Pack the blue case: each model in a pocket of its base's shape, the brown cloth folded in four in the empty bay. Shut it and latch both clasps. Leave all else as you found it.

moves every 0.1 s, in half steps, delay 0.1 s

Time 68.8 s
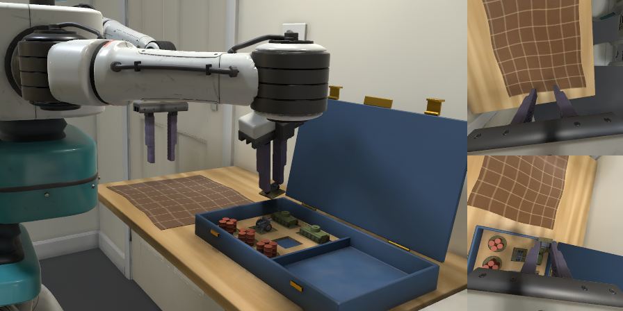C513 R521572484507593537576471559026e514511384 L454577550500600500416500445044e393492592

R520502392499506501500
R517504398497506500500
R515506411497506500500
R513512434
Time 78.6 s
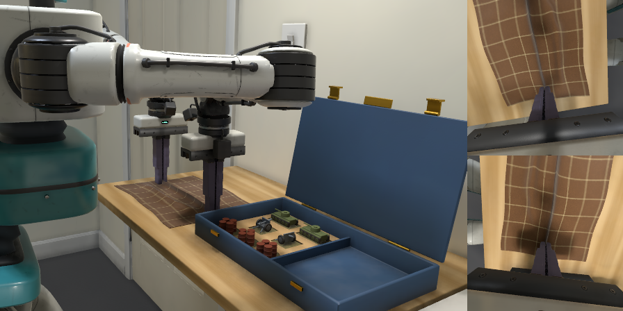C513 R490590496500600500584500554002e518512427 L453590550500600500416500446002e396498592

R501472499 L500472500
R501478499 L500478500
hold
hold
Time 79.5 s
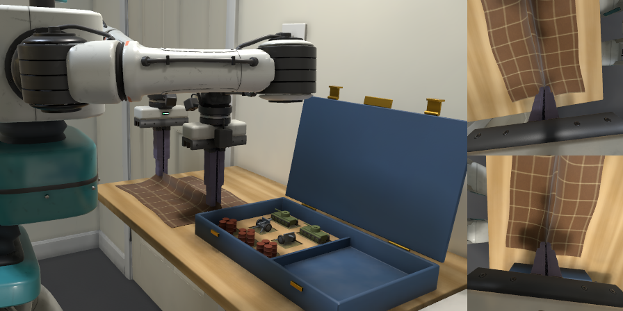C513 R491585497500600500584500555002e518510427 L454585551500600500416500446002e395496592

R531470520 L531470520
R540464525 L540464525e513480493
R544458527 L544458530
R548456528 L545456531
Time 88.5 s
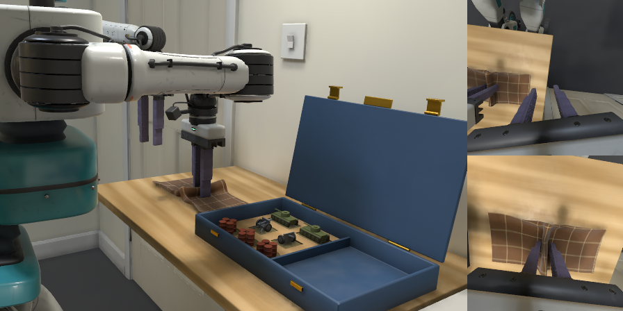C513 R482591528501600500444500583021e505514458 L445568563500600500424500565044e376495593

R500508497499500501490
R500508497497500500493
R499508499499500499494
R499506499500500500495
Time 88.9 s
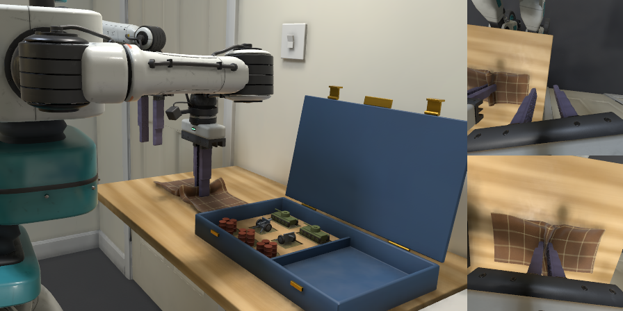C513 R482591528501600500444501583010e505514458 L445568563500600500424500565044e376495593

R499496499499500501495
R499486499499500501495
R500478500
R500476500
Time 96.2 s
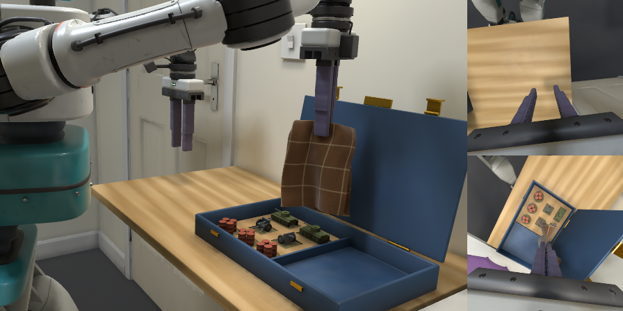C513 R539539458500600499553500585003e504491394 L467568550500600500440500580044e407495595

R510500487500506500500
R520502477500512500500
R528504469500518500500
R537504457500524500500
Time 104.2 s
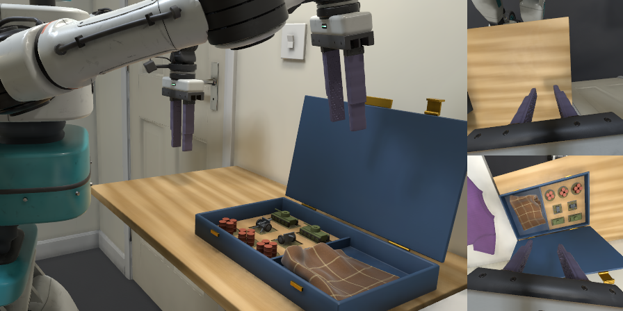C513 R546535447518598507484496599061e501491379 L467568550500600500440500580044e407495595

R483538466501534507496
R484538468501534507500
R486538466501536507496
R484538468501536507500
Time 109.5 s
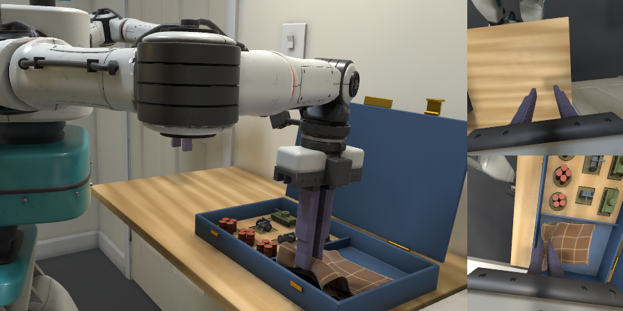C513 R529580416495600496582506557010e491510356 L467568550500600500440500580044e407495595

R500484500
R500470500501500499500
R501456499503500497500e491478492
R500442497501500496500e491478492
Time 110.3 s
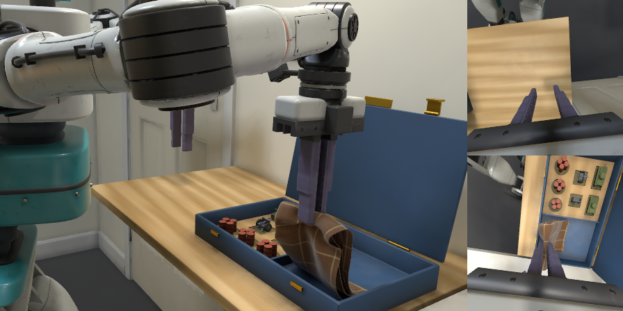C513 R529558415499600499582501557010e488502354 L467568550500600500440500580044e407495595

R483434486501500499500
R477440483
R473444479
R474452480
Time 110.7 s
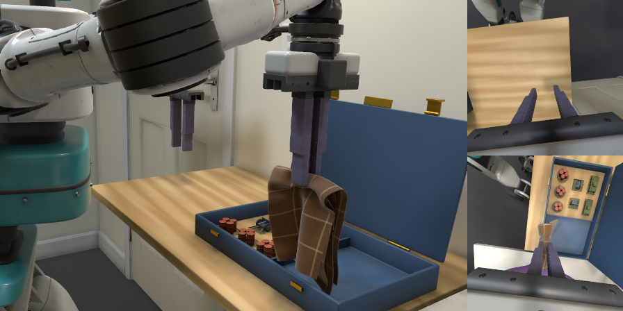C513 R524544412500600500582500557010e485499351 L467568550500600500440500580044e407495595

R479462482
R484474487
R492484494
R496492499500500500500
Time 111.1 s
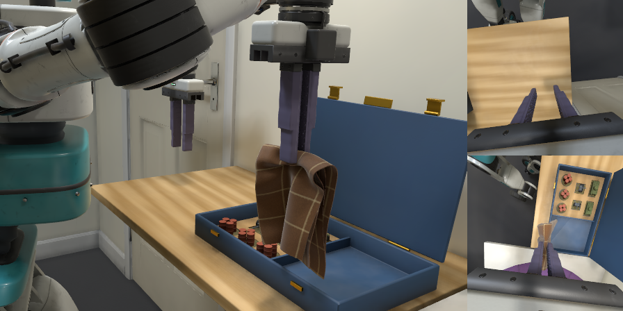C513 R521538409500600500582500557010e483498350 L467568550500600500440500580044e407495595

hold
hold
hold
hold
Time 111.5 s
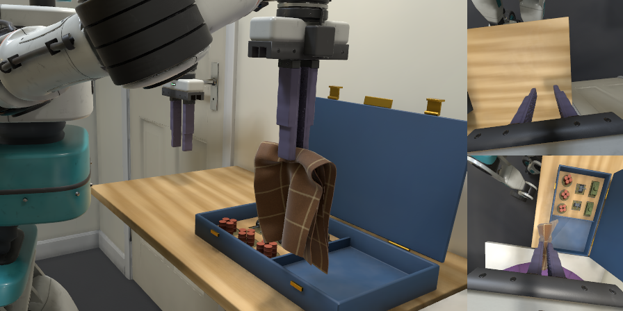C513 R520538409500600500582500557010e483498350 L467568550500600500440500580044e407495595

hold
hold
hold
hold
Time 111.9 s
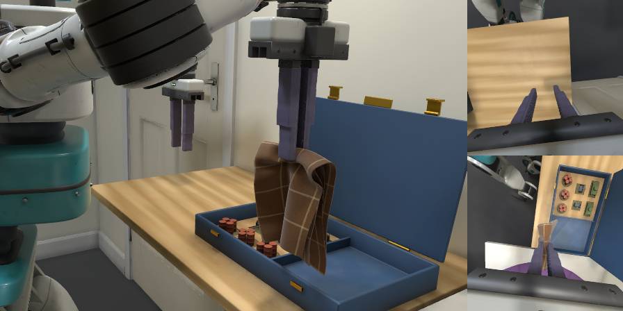C513 R520538409500600500582500557010e483498350 L467568550500600500440500580044e407495595

hold
hold
hold
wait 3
R493500496
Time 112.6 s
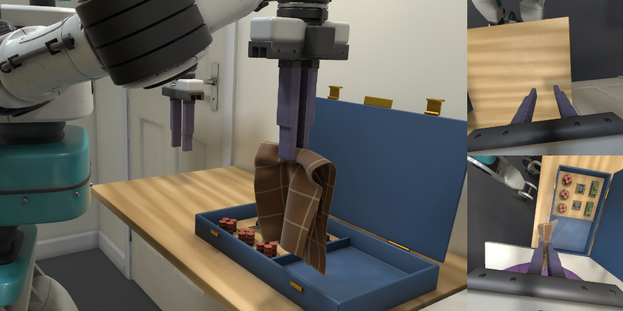C513 R520538409500600500582500557010e483498350 L467568550500600500440500580044e407495595

R486502489
R472504480
R463508475
R469526477
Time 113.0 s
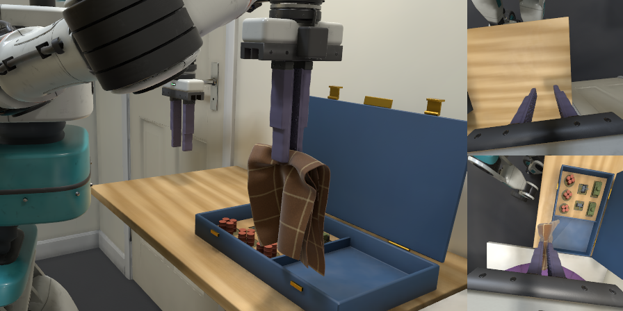C513 R516539406500600500582500557010e479500345 L467568550500600500440500580044e407495595

R479548484
R490560493
R500562500
R517554511e503506500
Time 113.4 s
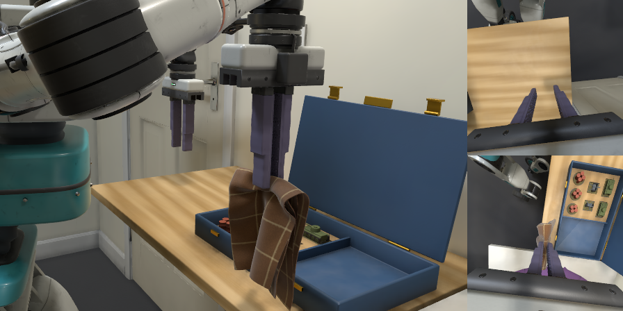C513 R512549403500600500582500557010e475505342 L467568550500600500440500580044e407495595

R533542524e520496514
R543530531
R548524534
R550522532
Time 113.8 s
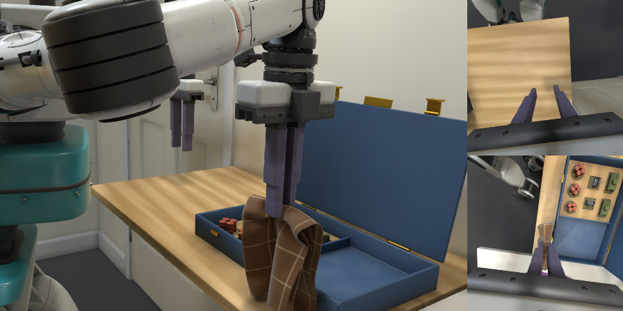C513 R520558408499600500582501557010e481504347 L467568550500600500440500580044e407495595

R550524532
R547528532
R547530532
R545530531
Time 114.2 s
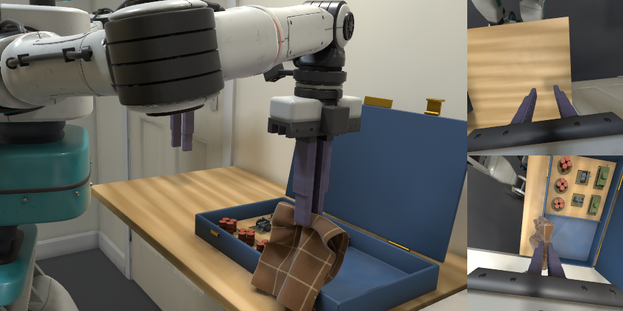C513 R530564415499600499582501557010e489504355 L467568550500600500440500580044e407495595

R545530531503500497500
R544528530503500494500
R540528528503500494500
R540530528504500493500
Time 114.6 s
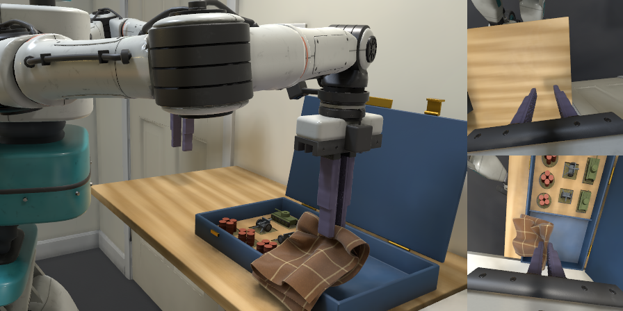C513 R540570422501600501582499557010e495506362 L467568550500600500440500580044e407495595

R538530527504500493500e516502524
R535528524504500493500e514502523
R534524523504500493500
R533524521504500493500
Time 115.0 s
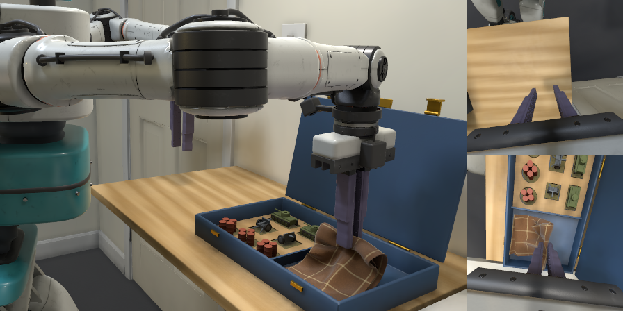C513 R548577428505600503582494557010e498508367 L467568550500600500440500580044e407495595

R530522521504500496500
R528522520504500496500
R527522518503500494500
R523520514
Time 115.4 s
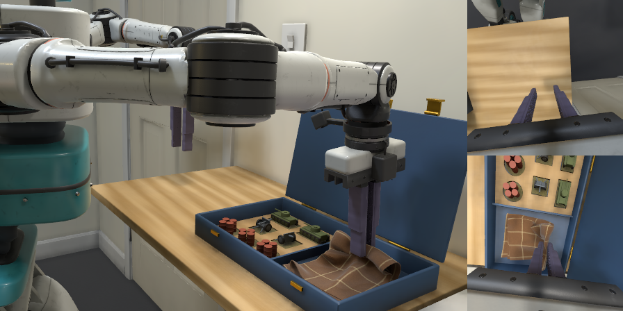C513 R555582432509599506582489557010e501510372 L467568550500600500440500580044e407495595

R520518514
R514514511
R511510508
R507506504
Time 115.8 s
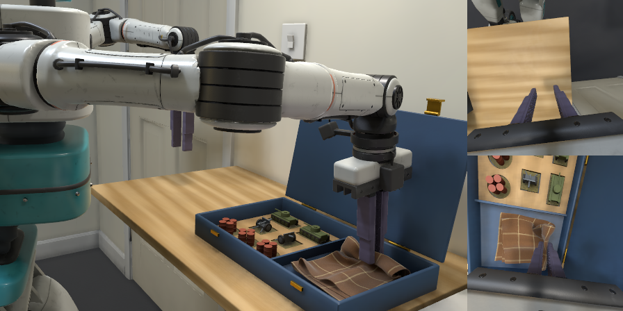C513 R559586435510599506581488557010e502512376 L467568550500600500440500580044e407495595

hold
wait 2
R500504500500500500511
hold
hold
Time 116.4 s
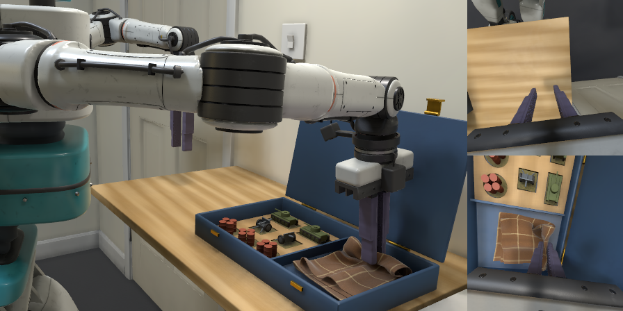C513 R559586436510599507581488557010e502512376 L466568550500600500440500580044e407495595

hold
R501494501
R506484503
R508472506
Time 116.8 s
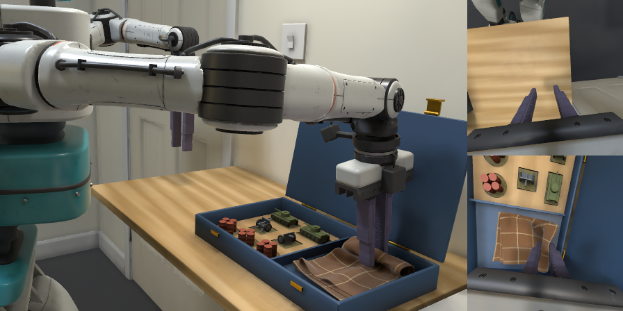C513 R560586436510599507581488557021e503512376 L467568550500600500440500580044e407495595

R508460506
R504448504
R501438501
R496430493499492499518
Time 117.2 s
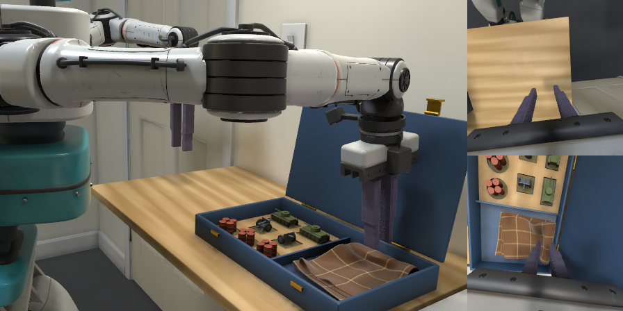C513 R561576437510599507581488557021e503507378 L467568550500600500440500580044e407495595

R486426483497478497500
R480426477496468496535
R480426475496466496500
R482430479496466496528
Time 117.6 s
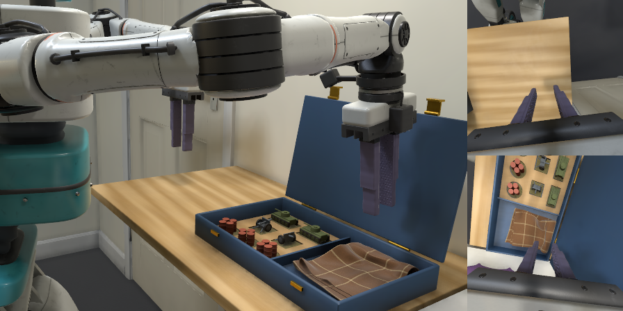C513 R558559433512599506569487571055e500501372 L467568550500600500440500580044e407495595

R484436490496464496500
R490442501496464496507
R494448511494464494500
R499454521494466494500e500476514
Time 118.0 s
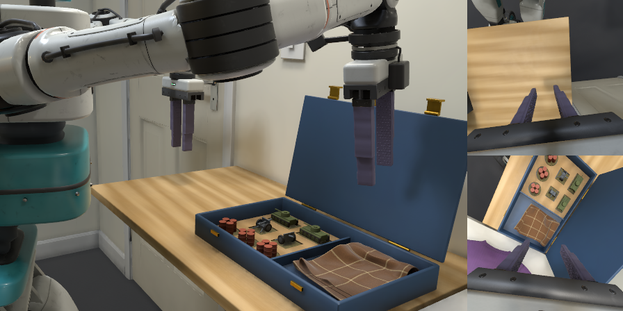C513 R555545432514599507547487587080e499496372 L467568550500600500440500580044e407495595

R503458528497466494500e506476523
R507464533496464496500e507480530
R510468538494464494500
R510470544496466493500
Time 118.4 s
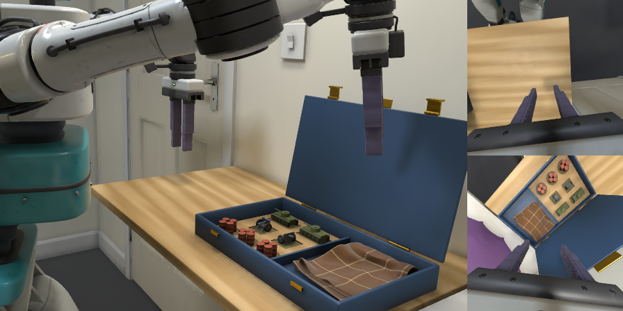C513 R556536438516598508521489597080e500492378 L467568550499600500440500580044e407495595

R511468545497466494500
R511470542497466494500
R511472545496464493500
R511470545496464493500
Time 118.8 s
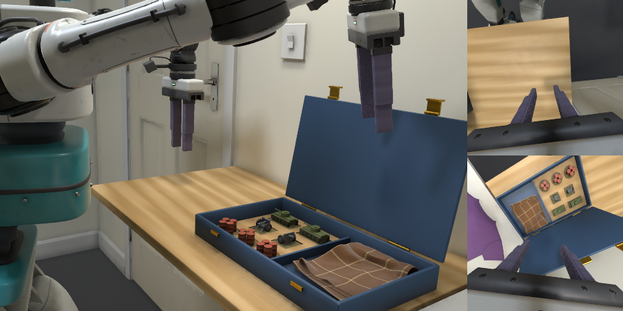C513 R558530448518598510493491599080e502488387 L467568550500600500440500580044e407495595

R511470545496466493500
R511470545496466493500
R511470545497464494500
R511470545497464494500
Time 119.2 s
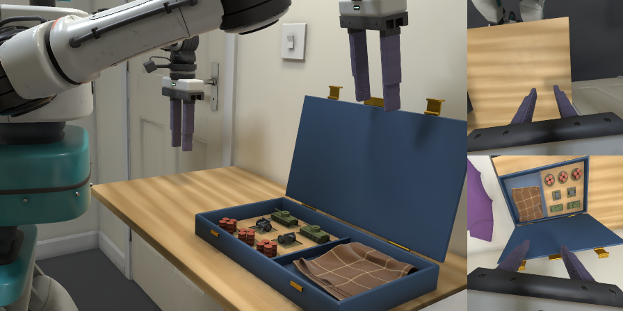C513 R561523458520597512466496594080e503485398 L467568550500600500440500580044e407495595

R511472545496466493500
R509484540497472494500
R506502525499482496500
R506512511500492497500
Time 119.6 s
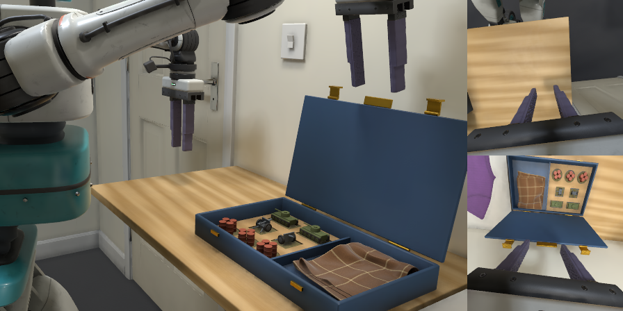C513 R563518467520597514445499583080e502483408 L467568550500600500440500580044e407495595

hold
R500502500
R499500499500500500500
hold
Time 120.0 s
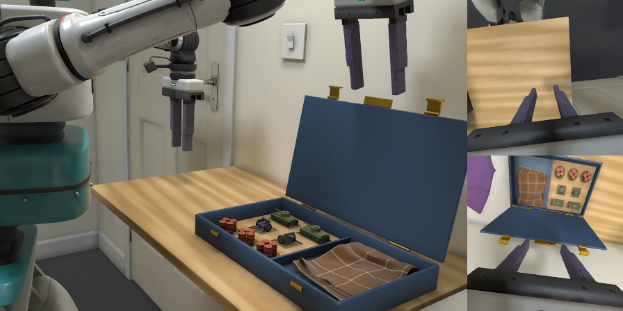C513 R563520468520597514443500582080e503484407 L467568550500600500440500580044e407495595

R500504500
R500510500
R500516500
R501524499499500501500
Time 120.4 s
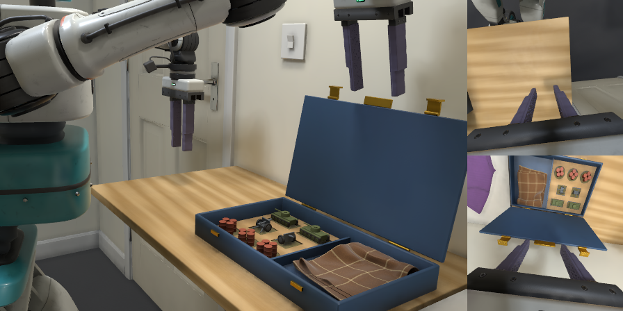C513 R563521468520597514443500582080e503485406 L467568550500600500440500580044e407495595

R501526499
R500518500
R499510499
hold
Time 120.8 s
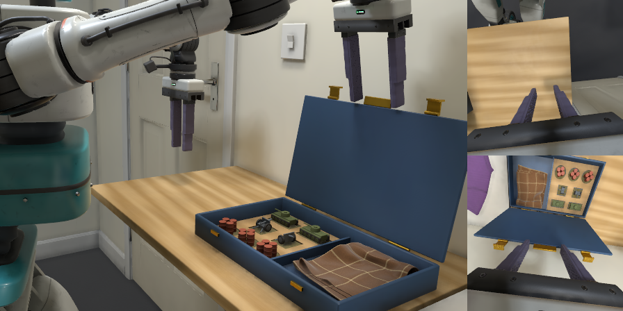C513 R563526468520597514443500582080e504487405 L467568550500600500440500580044e407495595

hold
R500500500500500500477
hold
hold
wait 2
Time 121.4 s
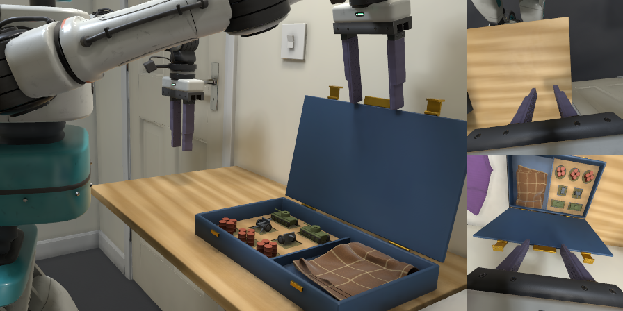C513 R563526468520597514443500582063e504487405 L467568550500600500440500580044e407495595

hold
hold
R490498493
R476498485499500501500
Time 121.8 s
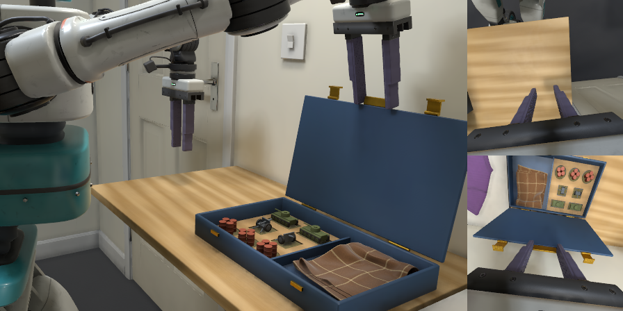C513 R562526467520597514443500582060e504487404 L467568550500600500440500580044e407495595

R455496469496500504500
R436498456494500508500
R425504448493500510500
R418512444492500511500
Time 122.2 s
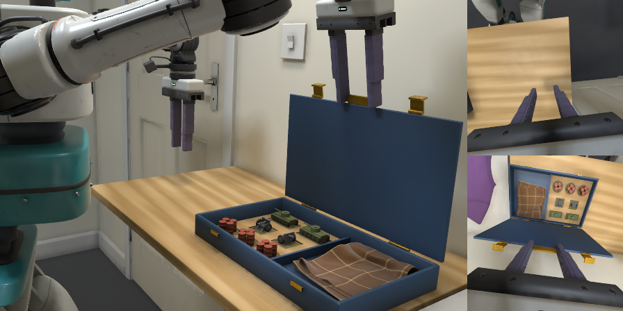C513 R550525458516598510443501582060e503487392 L467568550500600500440500580044e407495595

R416522442493498513500e486506432
R418532444493498513500
R421542444492500511500
R425550448492500511500
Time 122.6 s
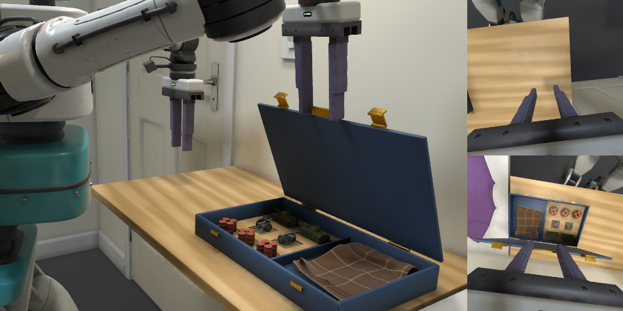C513 R531532446509599506443500582060e499490376 L467568550500600500440500580044e407495595

R431560451492498511500
R435568455490498513500
R442574459490500513500
R448580462492500511500e486528466
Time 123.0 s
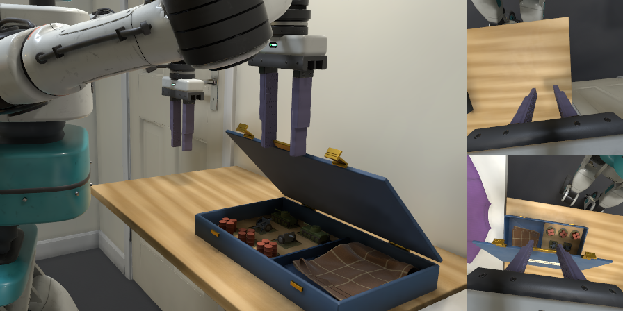C513 R517546435501600500443500582060e496497366 L467568550500600500440500580044e407495595

R456586468493500510500e487530470
R463588472492500511500e493534479
R473586479493500510500e497532489
R480578483494500508500e500528497
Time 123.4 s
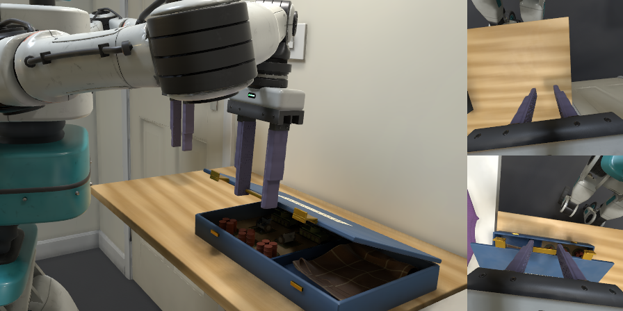C513 R508565429493600495443500582060e493504360 L467568550500600500440500580044e407495595

R489560489496500507500
R493544493496500507500
R496534496
R499530496497500503500
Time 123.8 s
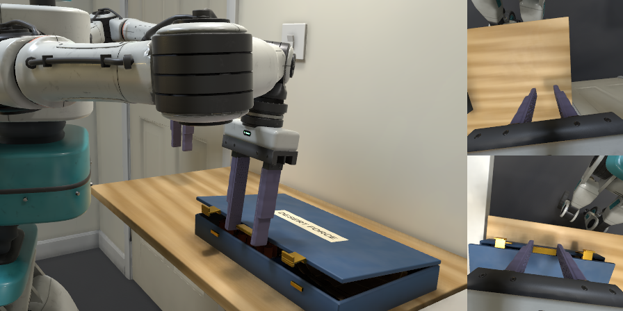C513 R506576428489599493443500582060e494508360 L467568550500600500440500580044e407495595

R499526496497500503500
R500520497497500503516
R500512497
hold
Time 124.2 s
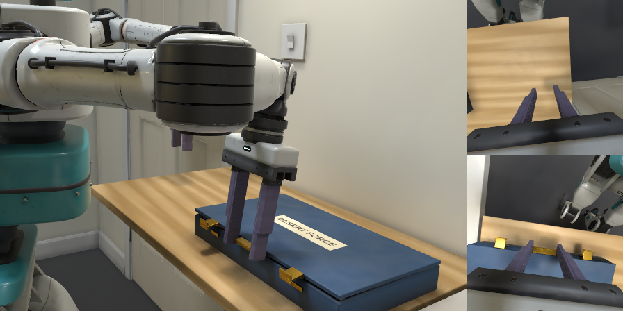C513 R506581428488599492443500582060e494510361 L467568550500600500440500580044e407495595

hold
hold
hold
R501498501 L500500497
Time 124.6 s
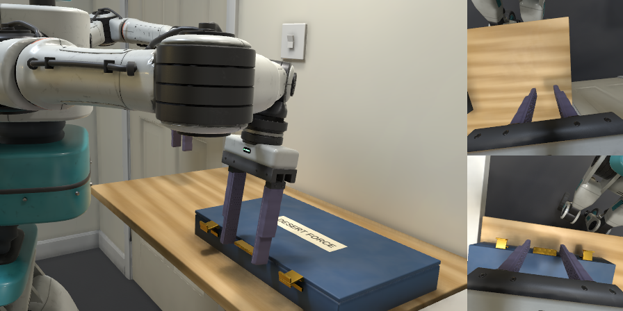C513 R505581427488599491443500582076e494510361 L467568550500600500440500580044e407495595

R501488501 L503500489
R503474497500500500486 L504500473500500500495
R508460483501500499500 L510500448
R518456465503500497460 L515500425499502501490
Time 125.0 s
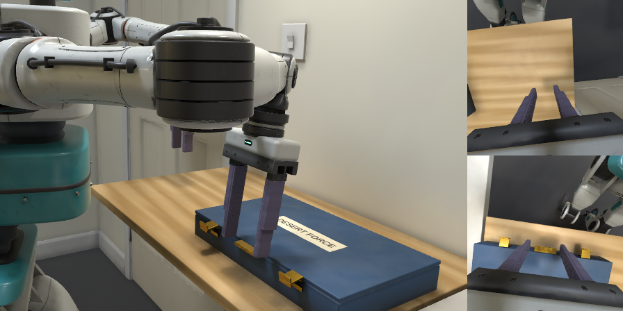C513 R506576426488599492443500582067e493508359 L468568544499600500440500580039e412493593

R532470436503500494462 L520500407e581468464
R542490415504500493461 L520502398499500501494e589466453
R544498414506500492500 L520500395e589472445
R538502425504500493492 L521500394497502500496e586478439
